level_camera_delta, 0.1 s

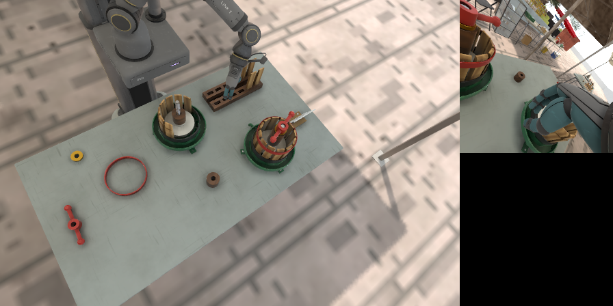R 107 798 575, -2 100 -3, -43 -3 -90, 19, tips 12 24 105, 20 55 106, 6 56 105. Base. Camera 1775, 12 92 38, 99 -13 0

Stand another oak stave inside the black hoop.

R499499499500500500501t500500500i500499500m500500500 B509513500
